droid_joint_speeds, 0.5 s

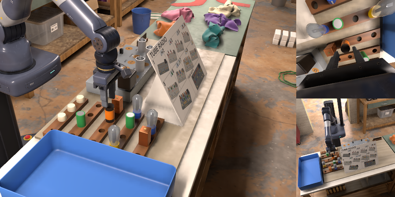R joints 5 43 79 1 57 -12, 555 -43 122, 0 1 -100, 12 -99 -1, 45. Torso joints 513. Base. Camera 1073 -789 750, -36 74 -57, 89 46 4

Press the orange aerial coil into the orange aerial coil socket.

[-0.01, 0.10, 0.01, 0.00, -0.10, 0.01, 0.59, 0.000, 0.000, 0.000, 0.000]
